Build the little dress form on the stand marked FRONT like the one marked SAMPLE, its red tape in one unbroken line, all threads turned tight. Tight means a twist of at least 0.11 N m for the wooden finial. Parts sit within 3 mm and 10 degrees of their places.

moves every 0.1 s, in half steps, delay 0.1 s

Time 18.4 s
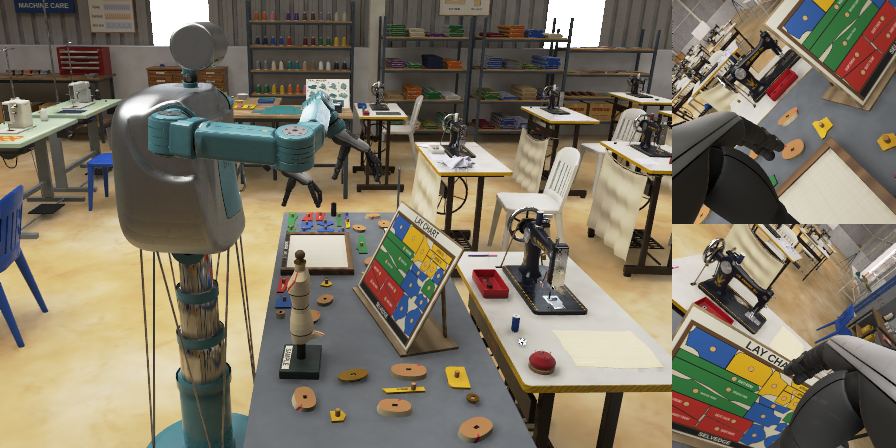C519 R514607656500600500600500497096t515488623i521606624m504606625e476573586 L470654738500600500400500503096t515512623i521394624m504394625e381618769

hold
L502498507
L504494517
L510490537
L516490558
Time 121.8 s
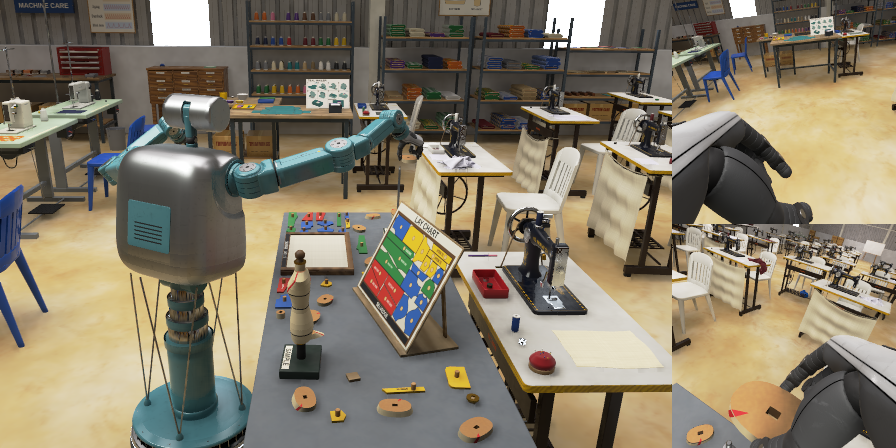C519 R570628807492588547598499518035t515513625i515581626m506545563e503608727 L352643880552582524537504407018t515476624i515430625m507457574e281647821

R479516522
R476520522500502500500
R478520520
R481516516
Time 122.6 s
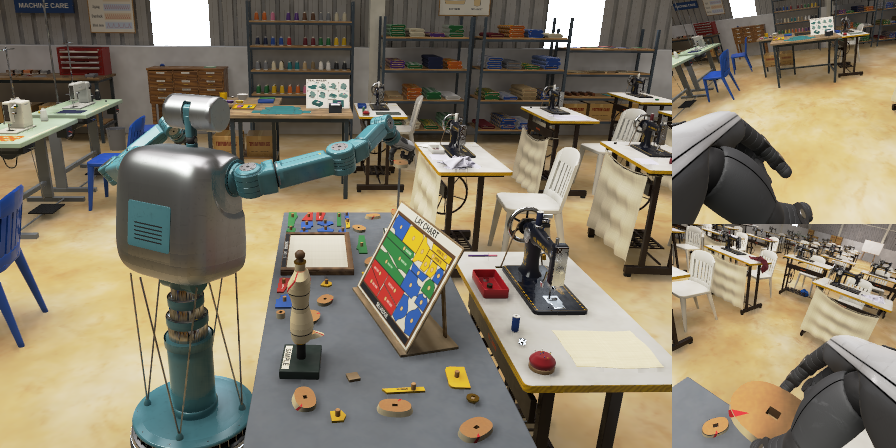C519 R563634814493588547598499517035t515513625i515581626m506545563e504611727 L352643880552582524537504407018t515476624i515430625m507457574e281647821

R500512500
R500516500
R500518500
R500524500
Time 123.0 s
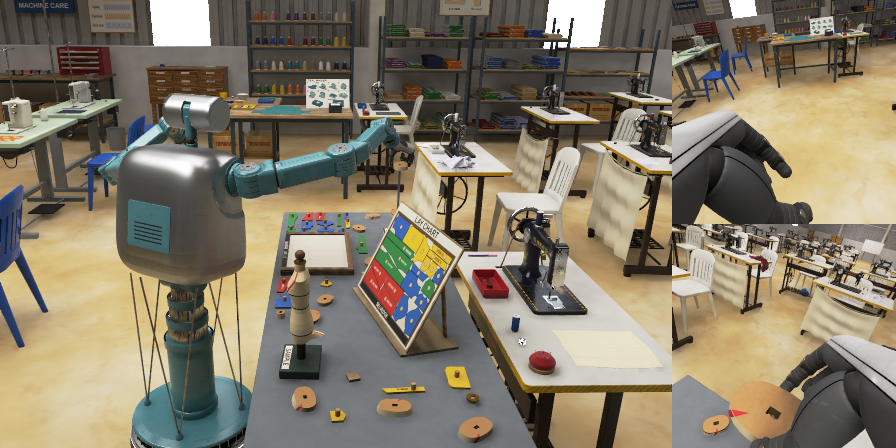C519 R563637814493588547598499517035t515513625i515581626m506545563e505612726 L352643880552582524537504407018t515476624i515430625m507457574e281647821

R500532500
R500548500
R501564498
R500576500
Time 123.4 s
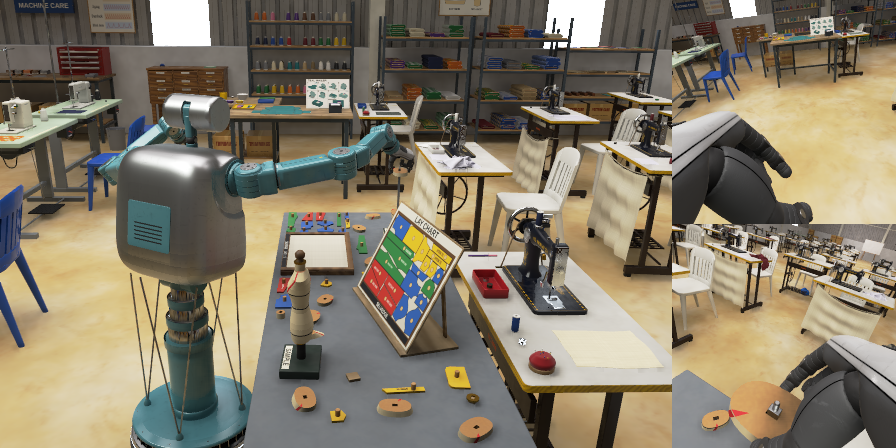C519 R563644814493588546598499517035t515513625i515581626m506545563e505615724 L352643880552582524537504407018t515476624i515430625m507457574e281647821

R500584500
R500586500
R500586500
R500580500
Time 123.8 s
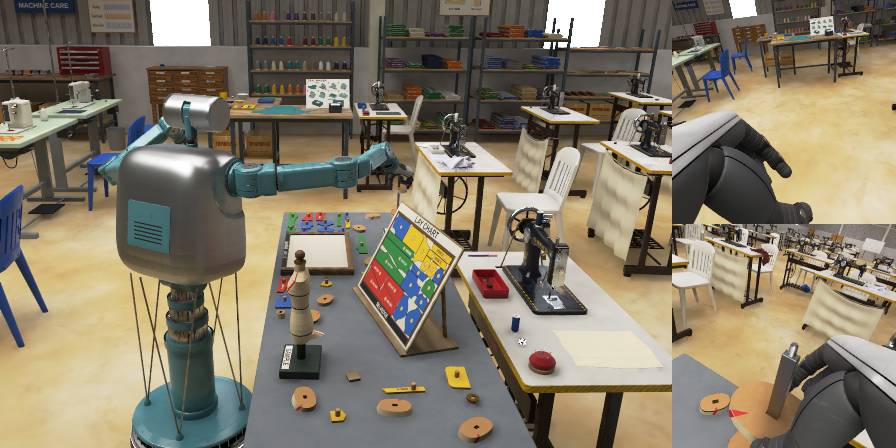C519 R563661814493588546598499517035t515513625i515581626m506545563e506622723 L352643880552582524537504407018t515476624i515430625m507457574e281647821

R500572500
R500560500
R500548500
R500532500
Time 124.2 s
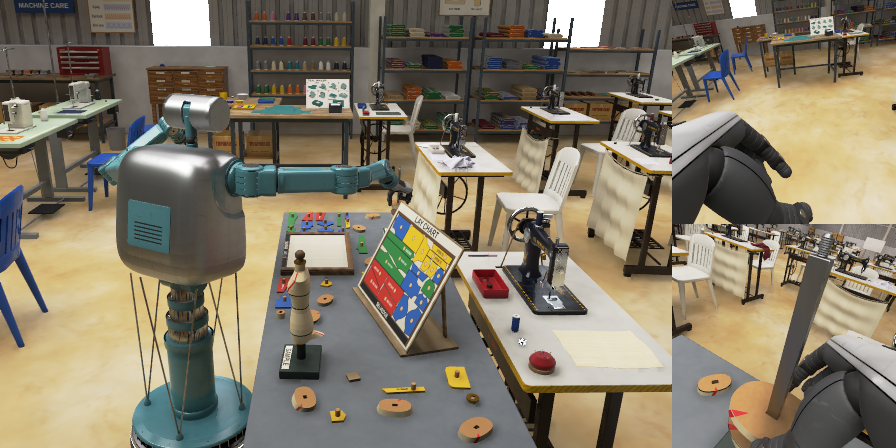C519 R563677814493588546598499518035t515513625i515581626m506545563e506628723 L352643880552582524537504407018t515476624i515430625m507457574e281647821

R500520500t501510499i501491499
R500508500t500503500i500497500
Rt500499500i500501500
Rt500498500i500501500
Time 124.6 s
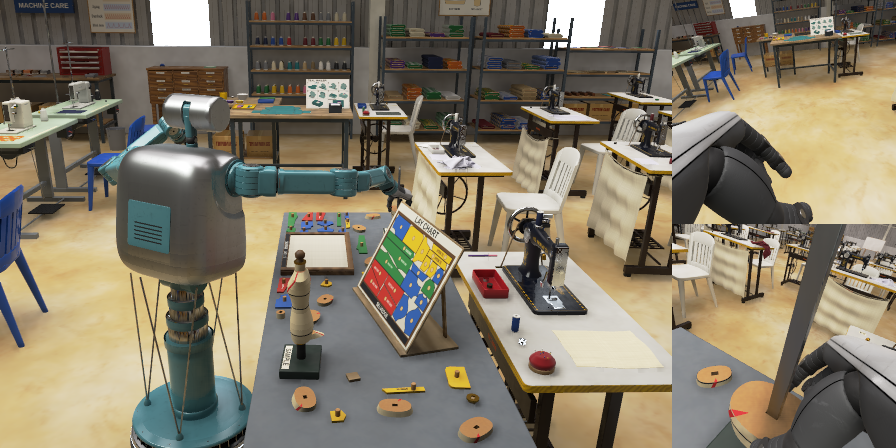C519 R563682814493588547598499517035t515513625i515581626m506545563e506630724 L352643880552582524537504407018t515476624i515430625m507457574e281647821

Rt500498500i500502500
Rt500498500i500502500
Rt500495500i500505500m500500502
Rt500494500i500505500m500499506
Rm500498507
Rm500499507
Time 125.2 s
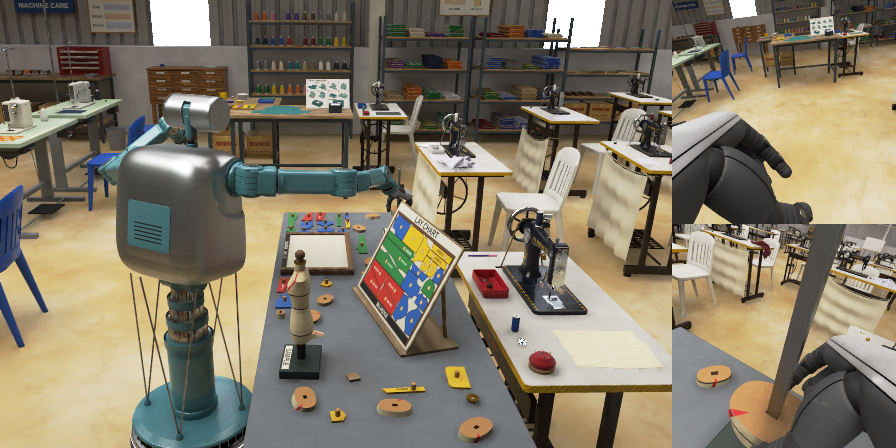C519 R563682814493588547598499517044t515507625i515587626m506544565e506630724 L352643880552582524537504407018t515476624i515430625m507457574e281647821

Rm500500505
Rm500500504
Rm500500502
hold
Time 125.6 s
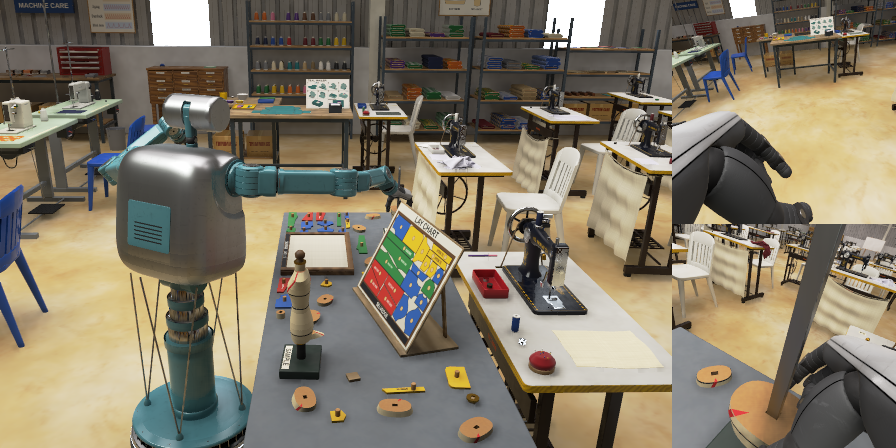C519 R563682814493588547598499517046t515504625i515589626m506543573e506630724 L352643880552582524537504407018t515476624i515430625m507457574e281647821

hold
R501490493
R502476486
R499452473503500500500
R493430465504500501500
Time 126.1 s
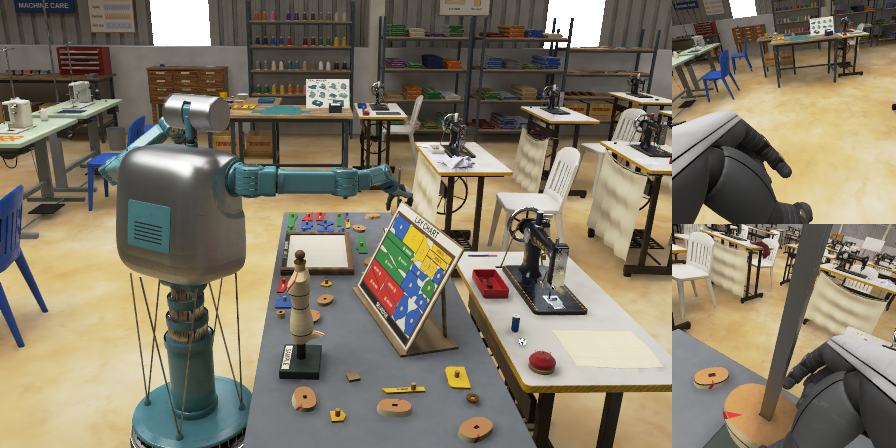C519 R563678812493588547598499517047t515504625i515589626m506543574e507629722 L352643880552582524537504407018t515476624i515430625m507457574e281647821

R487410460509500502500
R481400463516500503500
R479398466520500504500e502472436
R478398468525498505500
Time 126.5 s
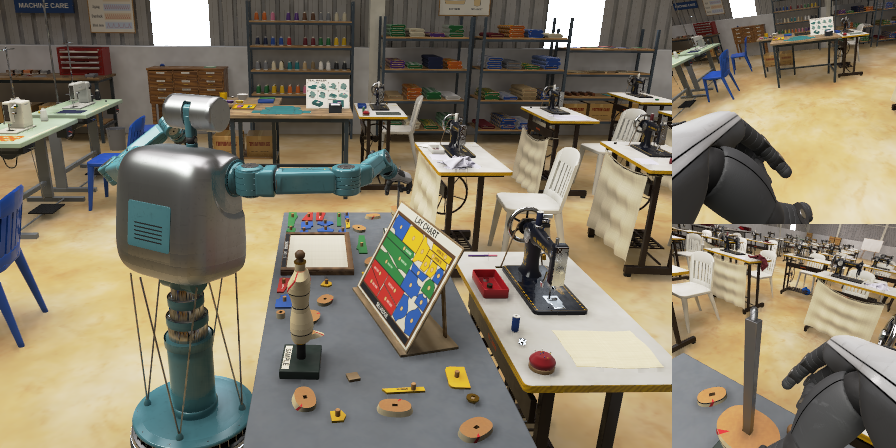C519 R560659804492584554599498517047t515504625i515589626m506543574e508624709 L352643880552582524537504407018t515476624i515430625m507457574e281647821

R475398468526498506500
R476398466526498506500
R478398468526500506500
R478400468525500505500
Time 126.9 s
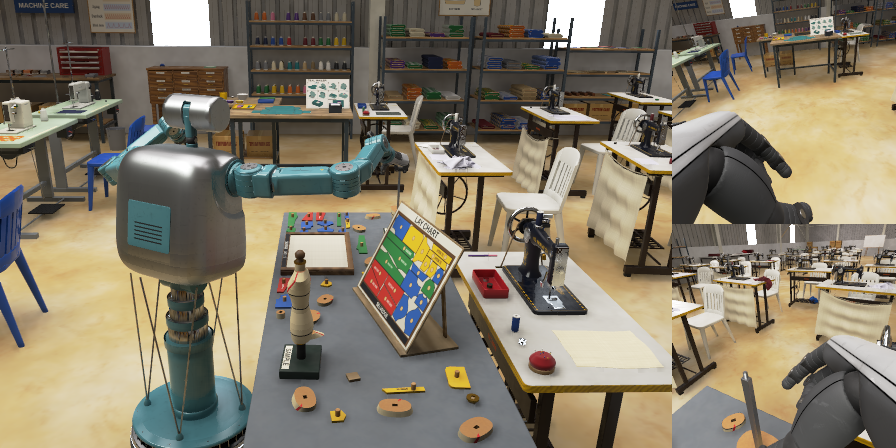C519 R555636798489572569598499517047t515504625i515589626m506543574e507621696 L352643880552582524537504407018t515476624i515430625m507457574e281647821

R479406469520498504500
R484416473516498503500
R489440482509500502500
R492464488504500501500
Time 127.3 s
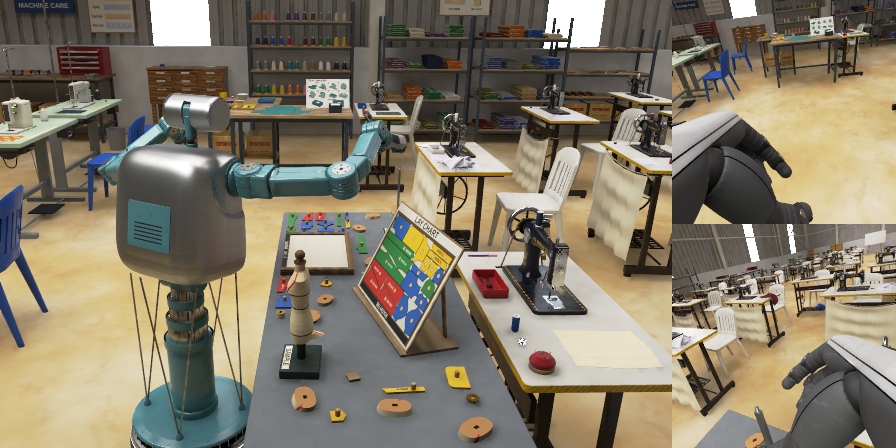C519 R551617792487561578598498517047t515504625i515589626m506543574e506619689 L352643880552582524537504407018t515476624i515430625m507457574e281647821

R495484496
R500494497
hold
hold
hold
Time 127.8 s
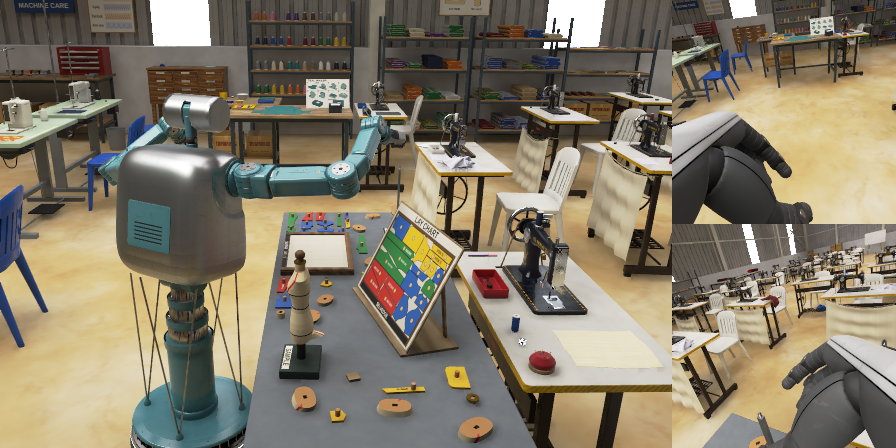C519 R550614791487560579598499517047t515504625i515589626m506543574e505619688 L352643880552582524537504407018t515476624i515430625m507457574e281647821

R497500503502500501500
R494498508503498505500
R484496513507496511500
R477492517513496516500
R471490522517496523500
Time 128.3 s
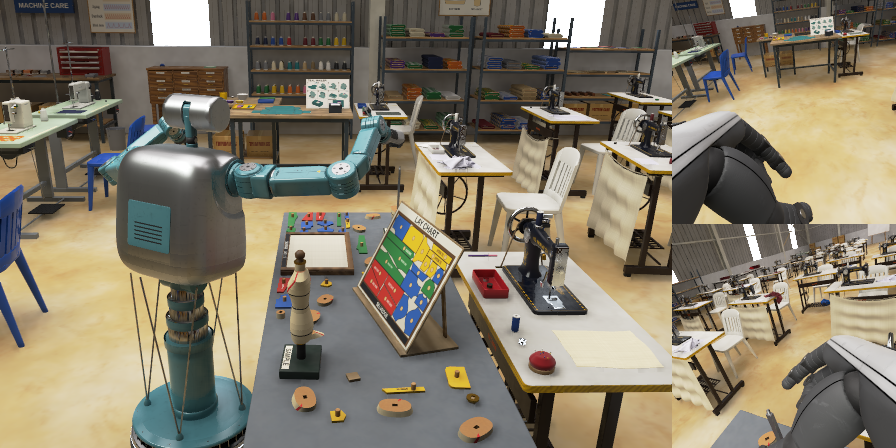C519 R547613793482556581598503519047t515504625i515589626m506543574e506619689 L352643880552582524537504407018t515476624i515430625m507457574e281647821

R462488526519494530500
R456484531521492537500
R449476533525490542500e500492506 Le500500500
R446470533527490549500
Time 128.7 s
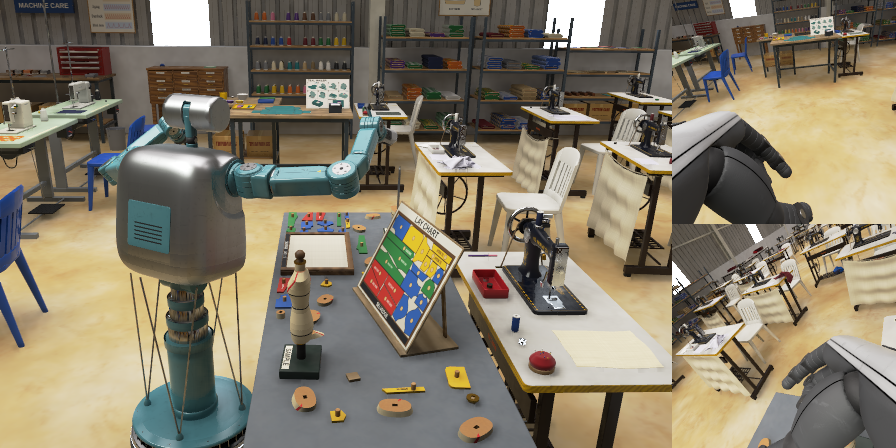C519 R538609799467537587594523525047t515504625i515589626m506543574e506619690 L352643880552582524537504407018t515476624i515430625m507457574e281647821

R442464532529490556500
R439462532529488564500
R440456530530488573500
R444450526528488579500
